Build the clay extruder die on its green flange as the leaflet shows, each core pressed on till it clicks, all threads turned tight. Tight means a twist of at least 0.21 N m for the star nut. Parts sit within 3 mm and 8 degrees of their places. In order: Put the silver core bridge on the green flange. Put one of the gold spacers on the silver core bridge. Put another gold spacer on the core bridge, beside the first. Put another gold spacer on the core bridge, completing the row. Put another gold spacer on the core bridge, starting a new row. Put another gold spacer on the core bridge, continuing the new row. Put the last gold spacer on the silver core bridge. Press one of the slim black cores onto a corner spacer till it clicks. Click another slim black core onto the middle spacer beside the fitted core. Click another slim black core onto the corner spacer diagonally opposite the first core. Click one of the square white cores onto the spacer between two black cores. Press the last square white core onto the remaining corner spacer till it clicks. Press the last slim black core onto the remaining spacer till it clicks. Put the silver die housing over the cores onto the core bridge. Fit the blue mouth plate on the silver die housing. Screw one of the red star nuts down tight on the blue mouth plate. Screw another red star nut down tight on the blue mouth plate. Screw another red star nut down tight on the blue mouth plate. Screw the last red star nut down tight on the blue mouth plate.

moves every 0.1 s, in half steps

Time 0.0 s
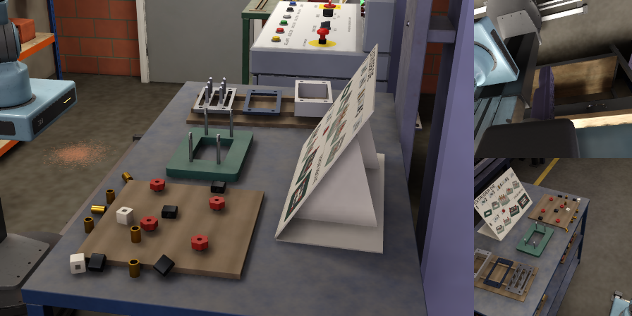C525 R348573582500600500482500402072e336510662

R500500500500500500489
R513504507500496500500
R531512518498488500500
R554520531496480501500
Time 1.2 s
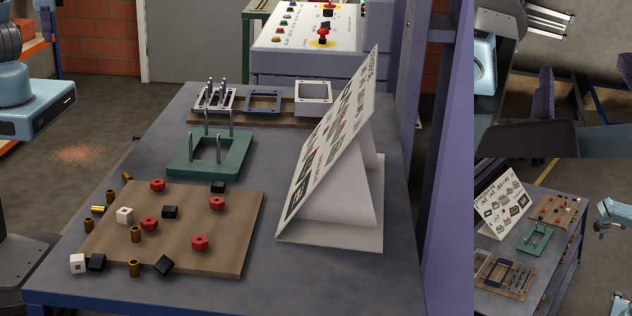C525 R392589605499600491537492407061e340509667

R592532553495466503500
R591534550495466503500
R591534550495468503500
R590532552495468505500
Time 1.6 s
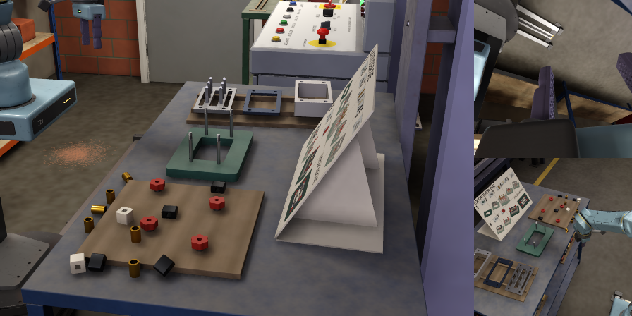C525 R412597616499599487559491420061e349511664

R590532552495466505500
R589532550495468505500
R591534550495468505500
R592534553495466505500
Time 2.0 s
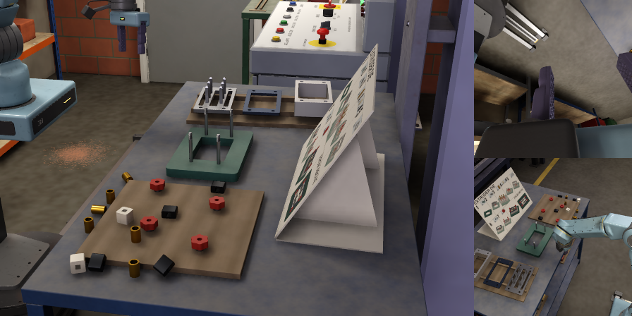C525 R432604628498598483578491438061e362515660

R592532553497466505500
R591532550497468505500
R591534550495468505500
R590534552494468507500
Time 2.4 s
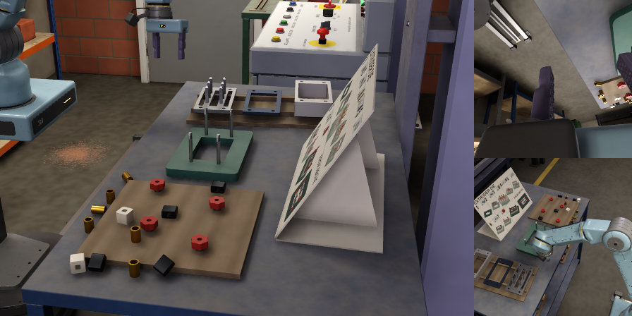C525 R452611639498598479591493459061e379522659

R590532552496468507500
R591532550496468507500
R589532550496468507500
R576528543497472505500
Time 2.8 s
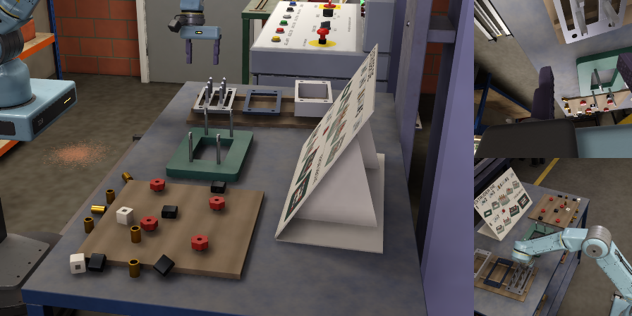C525 R472618649497597476598499482061e397534661

R556522532497480503500
R535512518498488501500
R515506508
R502500500500498500500
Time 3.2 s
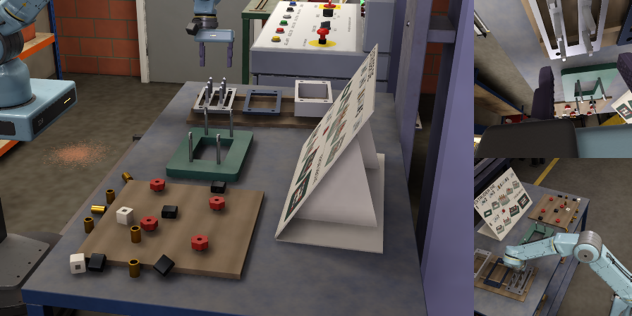C525 R478621653497597474599500490061e404540663

hold
hold
hold
R502522499500502500493
R506544499
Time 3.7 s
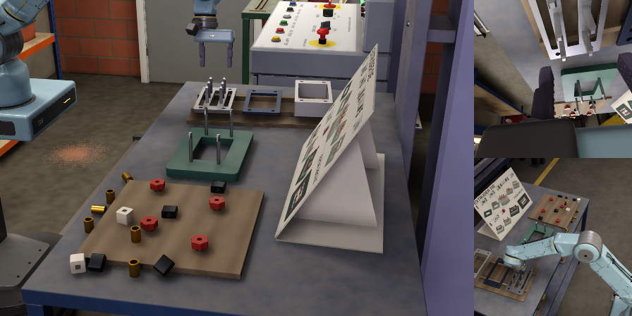C525 R478622653498597474599500490061e404541663

R506562499
R504566499
R502560499
R502550500
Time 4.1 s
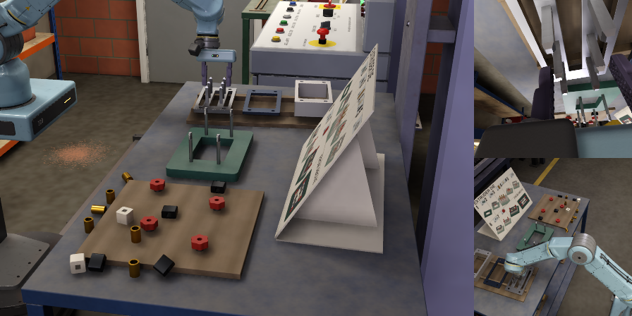C525 R479636652497597474599500489054e409547662

R502530500
hold
R502500499
R502498500500500500460
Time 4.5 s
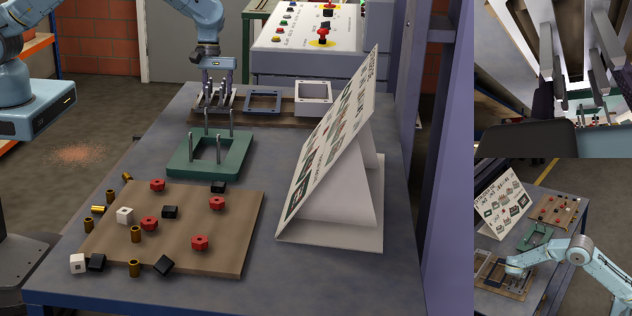C525 R480639652497597474599500490054e411548662

R502500500500500500460
R502500500500500500460
R502500500500500500460
R502500500500500500490
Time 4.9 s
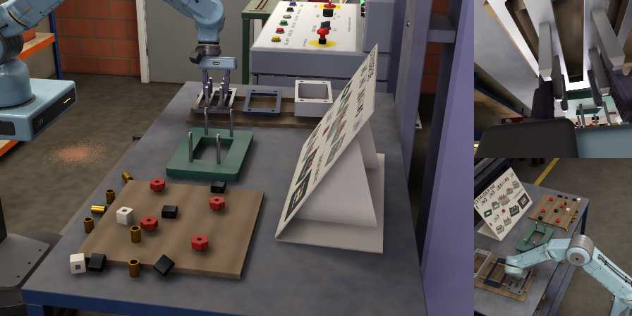C525 R480639652497597474599500489046e411549662

R502500500500500500490
R502500500500500500490
hold
R502496500
R500482500
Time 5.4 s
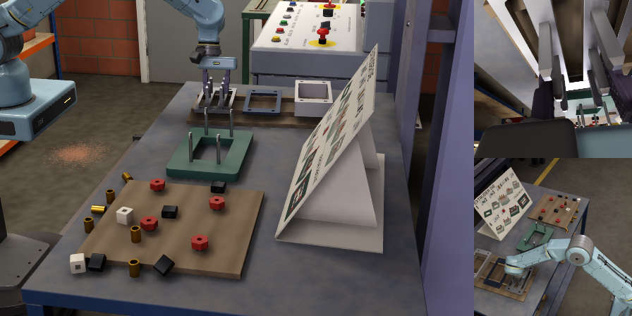C525 R480639652497597474599500489046e411549662

R500464500e487486495
R500438498
R501416494
R502414476
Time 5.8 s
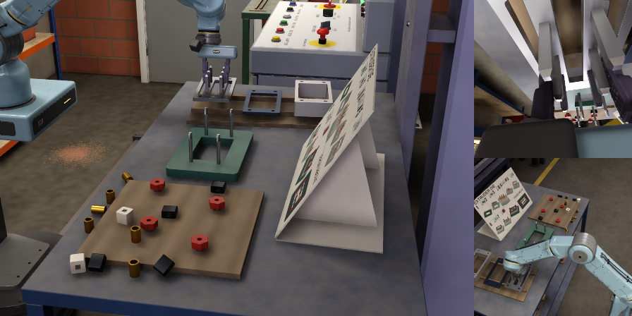C525 R480629652496597475599501489046e408545662

R502424449499502498500
R501452418
R502472402500504498500
R502488396
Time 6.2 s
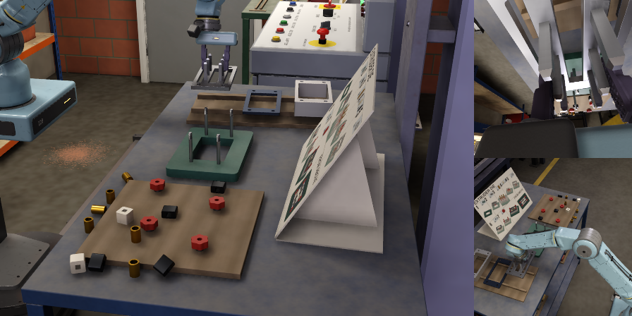C525 R480619636496597475599501488046e405543656

R502494396499502498500
R499496397499502498500
R502496396499504498500
R502496394
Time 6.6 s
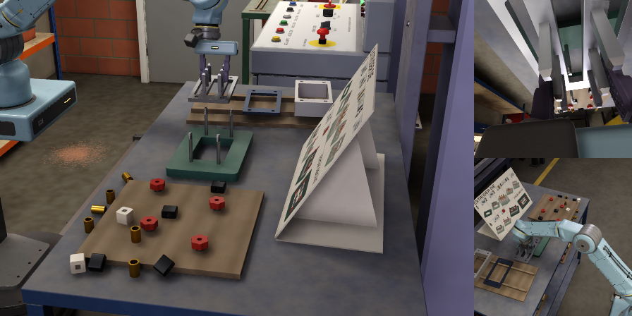C525 R480619613496597475599501486046e405549645

R502496396499502498500
R500496395499504498500
R501496398
R501496410500502498500
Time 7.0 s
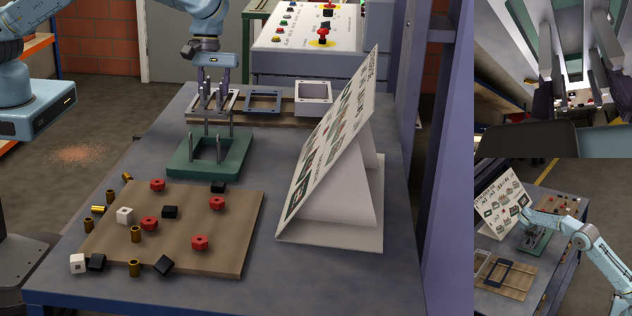C525 R480620590495597475599501484046e408559635

R501496424500502498500
R501494443499502498500
R501494461
R499492479
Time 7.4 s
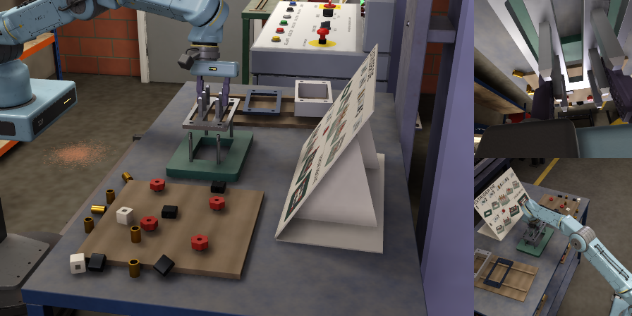C525 R480620577495597475599501483046e411569629

hold
R502492500
hold
hold
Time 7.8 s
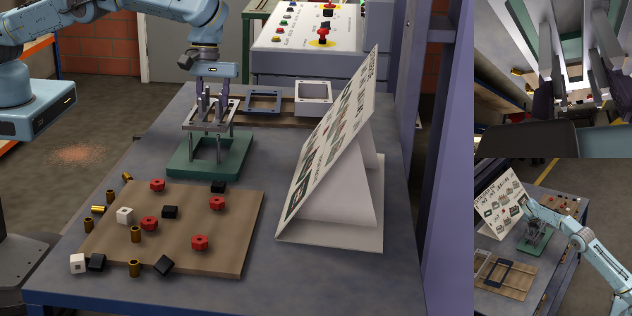C525 R480620576495597475599500483046e411571629

hold
R498504501499502498500
R498514501
R498518501
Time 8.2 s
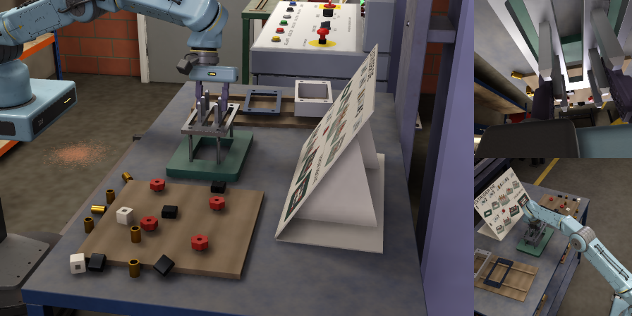C525 R480623576495597475598500482046e411570628

R500516500
R500516500
R500516500
R500506502
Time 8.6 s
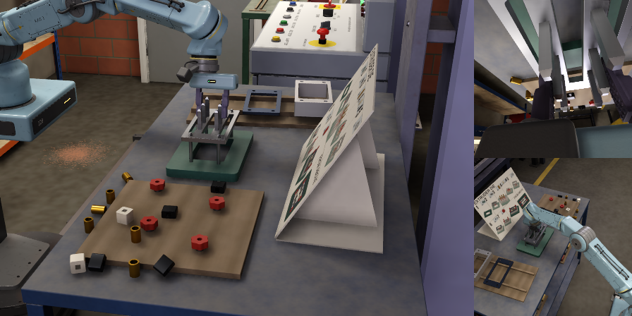C525 R480627576496597474598500482046e410570628

hold
hold
R500500500
R500498498
hold
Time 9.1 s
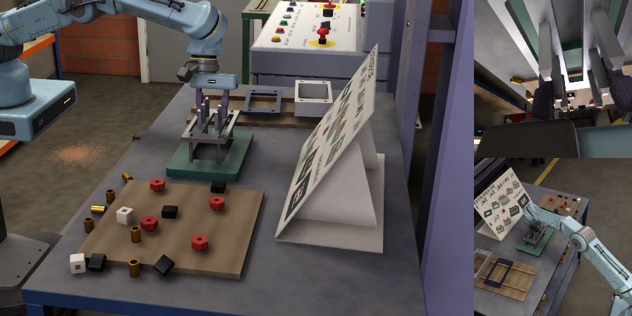C525 R480627576495597474598500482046e411571628

R502496500500500498500
R500496502
R498496501
hold
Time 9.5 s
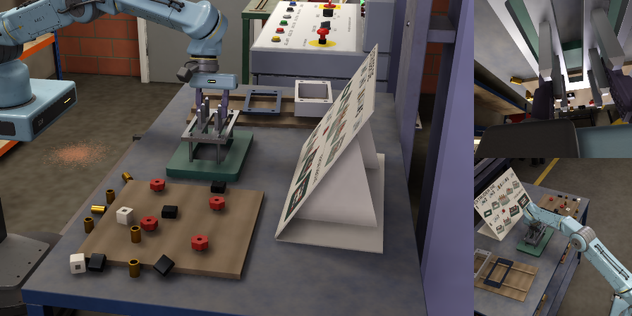C525 R479627576495597475598500482046e410570628

R501496502
hold
R502490500
R500494498
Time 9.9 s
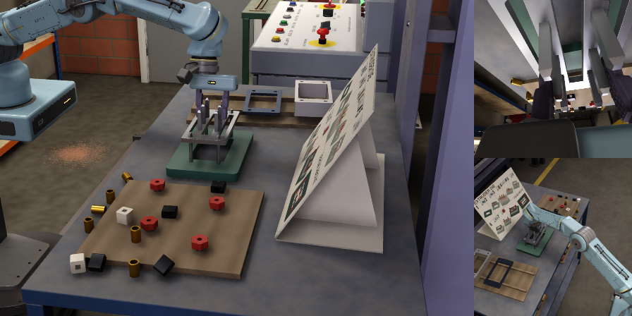C525 R480628576495597475598500482046e410570628

R500498500
R500498500
hold
hold
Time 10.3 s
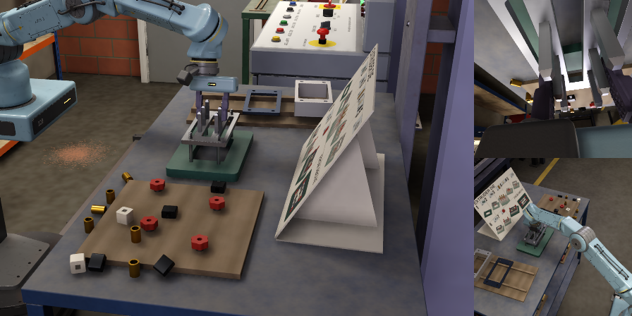C525 R480628576495597475598500482046e410571628

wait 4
R500490500
hold
hold
hold
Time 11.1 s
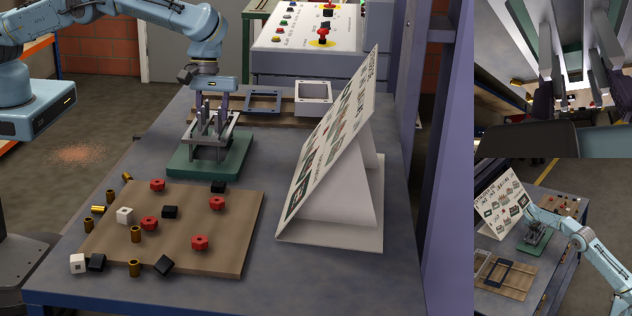C525 R480628576495597475598500482046e410571628

R500510500
R500530502
R500542502
R500540502
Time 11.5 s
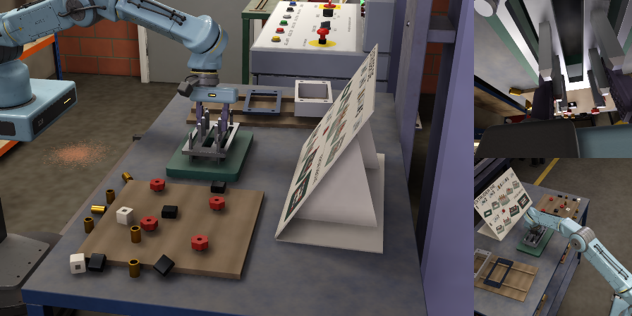C525 R480636576495597475598500482046e411572627

R500528500
R500518500
R500504502
R500496502
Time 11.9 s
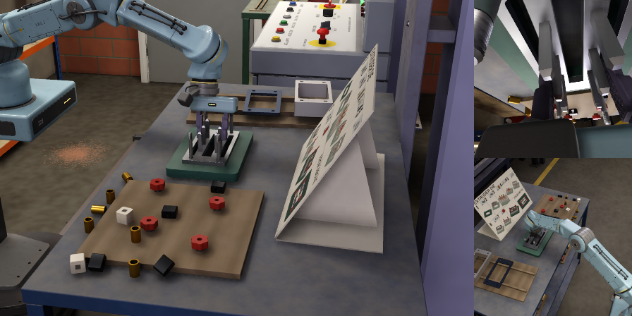C525 R480640576495597475598500482046e411574626

hold
hold
R500498500500500500510
R500498500500500500505
R498498500
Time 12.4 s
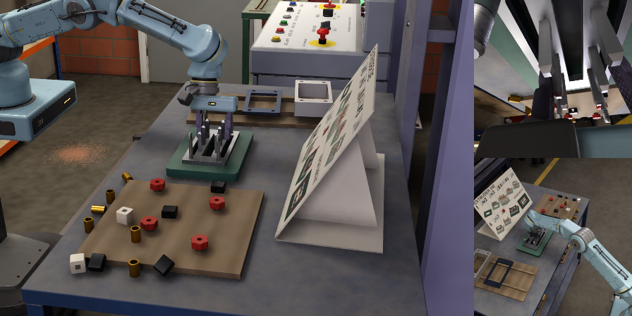C525 R480640576495597475598500482056e411574626

R498496501
R498482501
R500466502
R500444500
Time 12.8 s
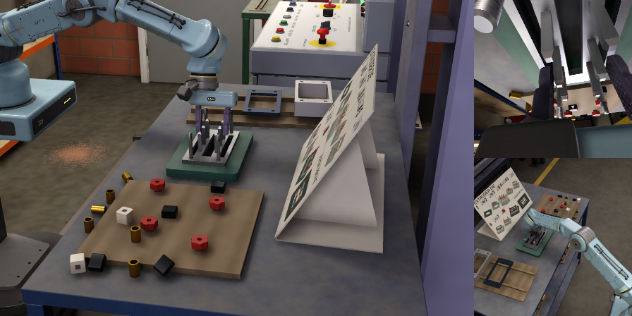C525 R479636576495597475598500482051e411572627

R500432500
R500440500
R500454500
R500476500
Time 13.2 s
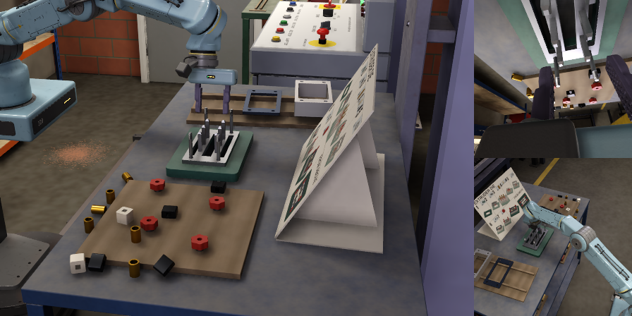C525 R479623576495597475598500482051e410569628

R500492500
hold
hold
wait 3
R500502500
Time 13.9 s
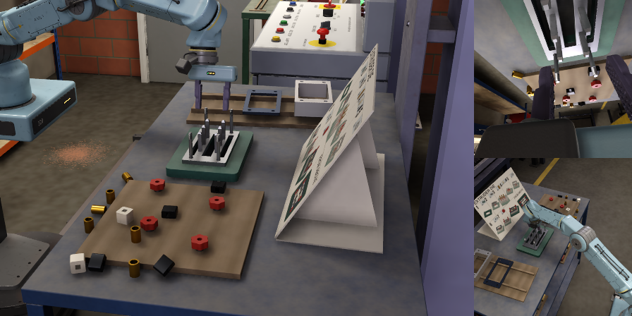C525 R479622576495597475598500482051e410569629

hold
hold
hold
B500498500
B500492500
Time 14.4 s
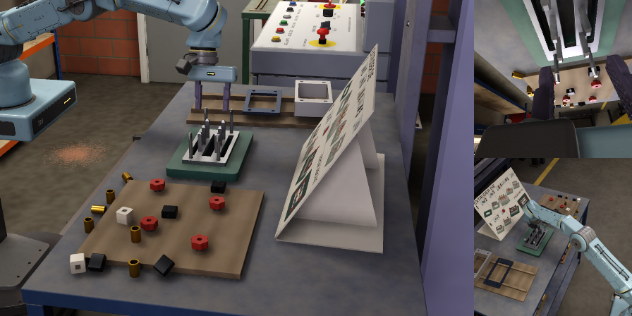C525 R479622576495597475598500482051e410569628

B500482500
R499500498 B500472500
B500464500
B500457500
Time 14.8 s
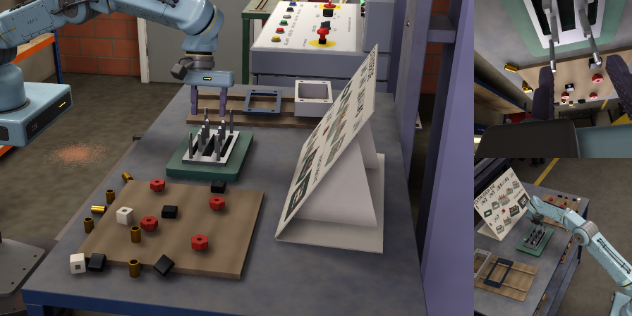C525 R477622565495597475598500482051e408569618

B500449500
B500443500
B500439501
B500437501
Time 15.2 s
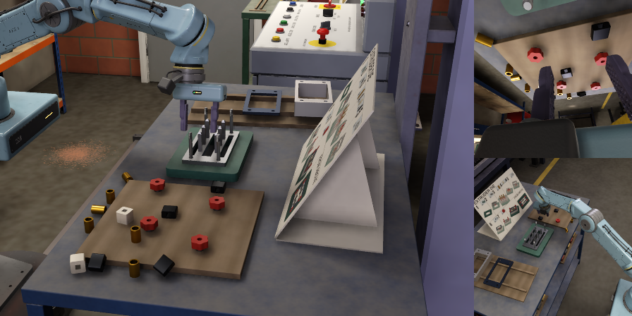C525 R473622541495597475598500482051e404569594

B500434500
B500434500
B500434500
B500437500
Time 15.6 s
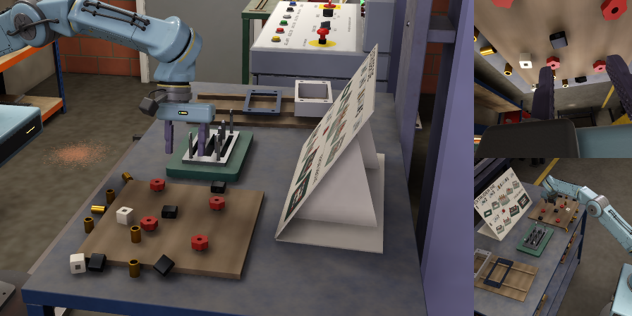C525 R468622513495597475598500482051e399569565

B500440500
B500445500
B500450501
B500457501
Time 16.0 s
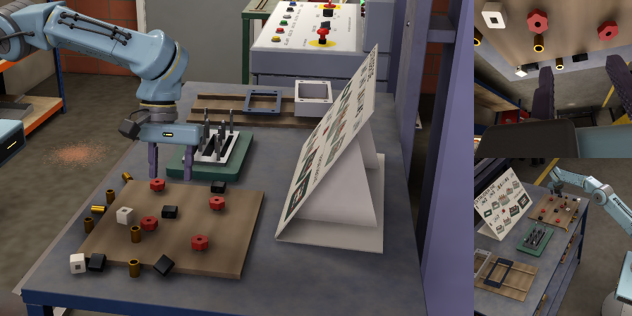C525 R464623489495597475598500482051e395569541

B500465500
B500473500
B500482500
B500491500
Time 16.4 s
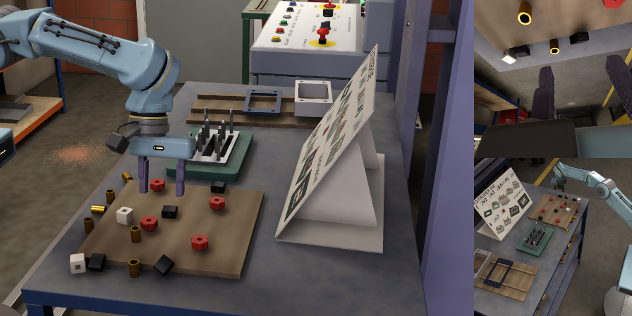C525 R462623477495597475598500482051e393569529

hold
hold
hold
hold
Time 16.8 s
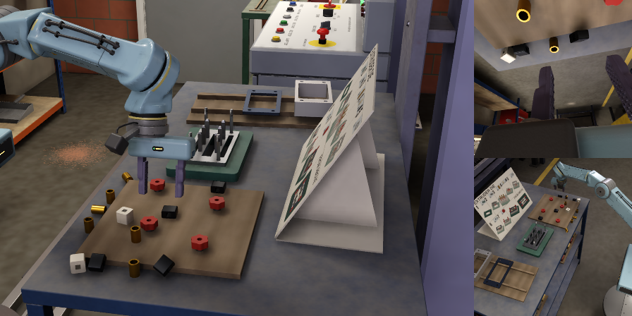C525 R462622476495597475598500482051e393569529

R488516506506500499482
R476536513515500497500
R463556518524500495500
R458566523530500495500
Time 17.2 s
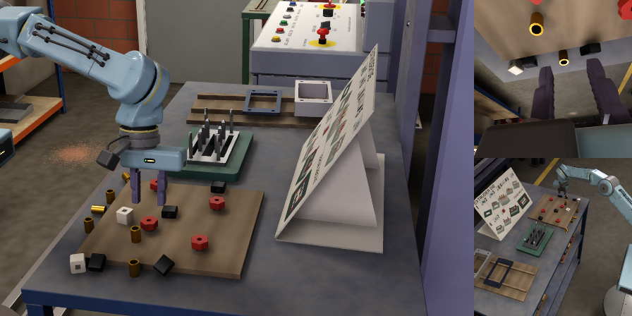C525 R458630479497599485598500482033e388565525

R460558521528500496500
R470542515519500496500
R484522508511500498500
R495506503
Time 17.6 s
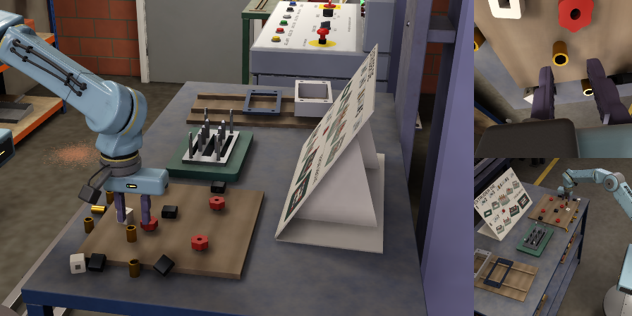C525 R451639482500600500598500482033e383563519

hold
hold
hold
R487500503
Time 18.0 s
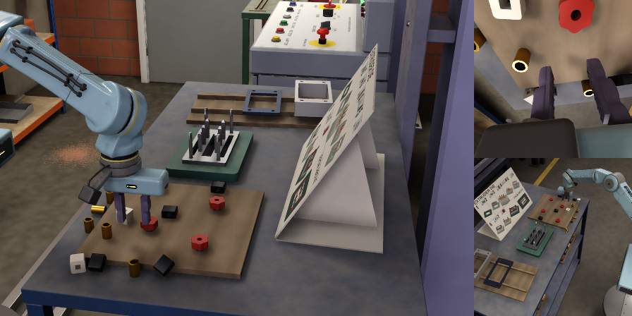C525 R451639483500600500598500482033e383563519

R472500506
R457500508
R450500511
R454500512
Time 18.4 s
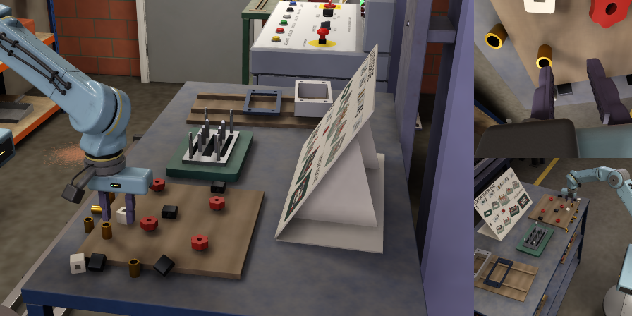C525 R443639484500600500598500482033e376555519

R465500508
R483500504500500500500
hold
R500500500
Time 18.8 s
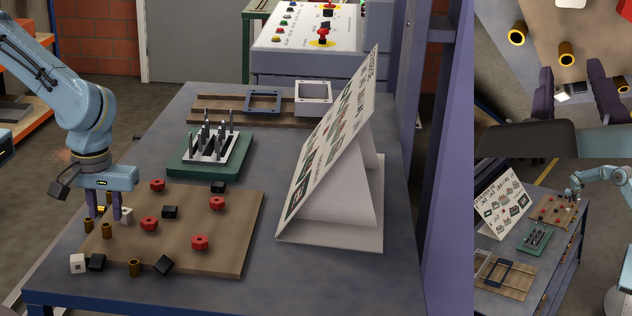C525 R438639486500600500598500482033e373551520

hold
hold
R504518499500500500493
R507534497
R506540499
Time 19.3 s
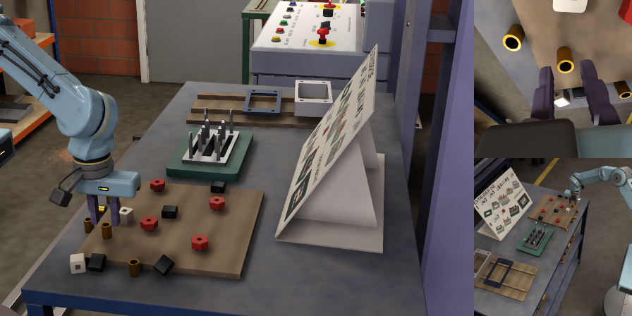C525 R439643485500600500598500482026e375554519

R502536500
R502522500
R504508499
hold
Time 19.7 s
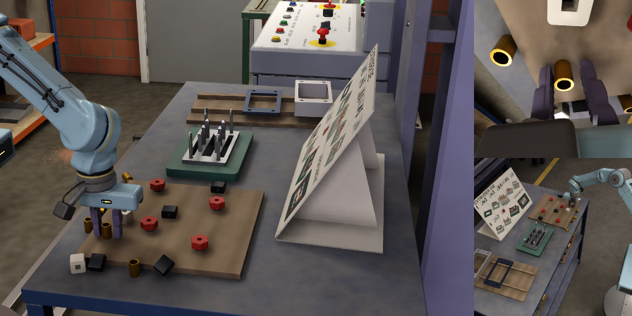C525 R439648485500600500598500482026e376557518

hold
R500500500500500500474
hold
hold
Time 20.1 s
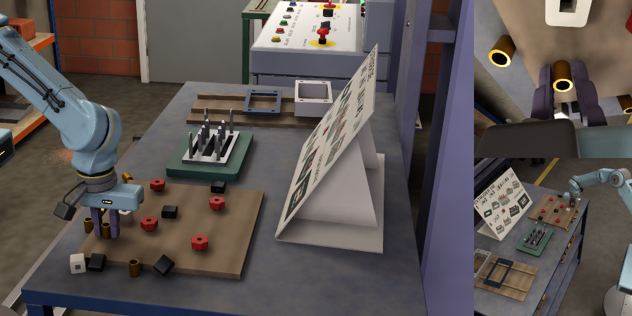C525 R440648485500600500598500482017e376557518

hold
hold
hold
hold
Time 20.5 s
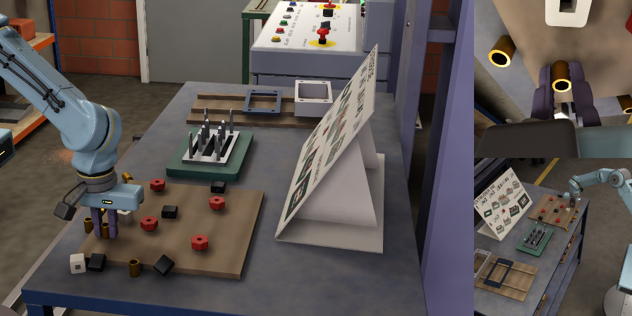C525 R440648485500600500598500482016e376557518

R500498500
R502494500
R503480505
R507464516
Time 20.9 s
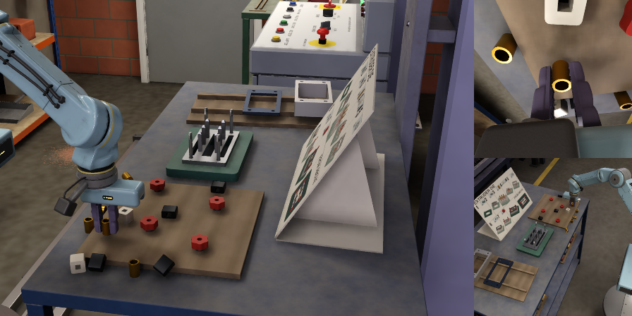C525 R440645486500600500598500482016e376556518

R519460543
R531464569
R538468585
R539472589
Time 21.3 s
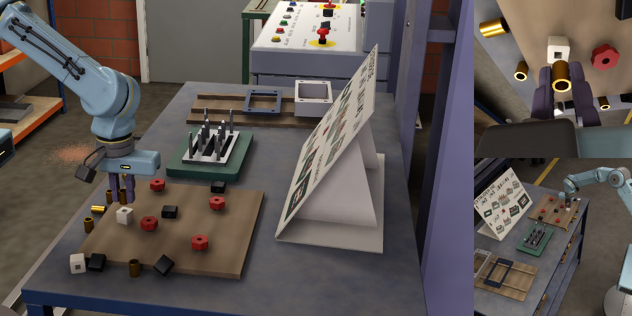C525 R447637501500600500598500482016e378550526

R540476592
R540476592
R540474592
R542474594
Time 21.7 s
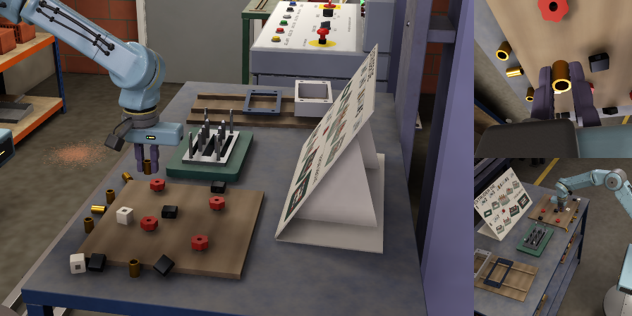C525 R456632521500600500598500482016e383548537

R542474594
R540474592
R542474592
R540476592
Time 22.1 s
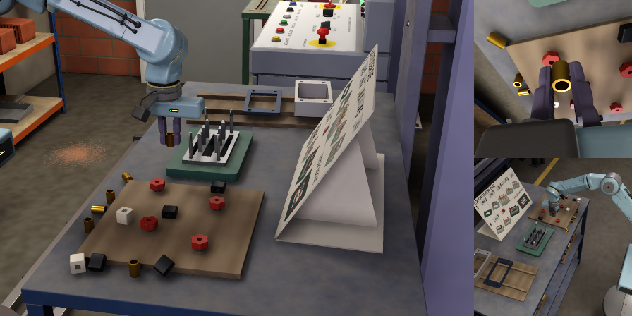C525 R466626541500600500598500482016e388548548

R542478594
R540480592
R540490592
R538504585
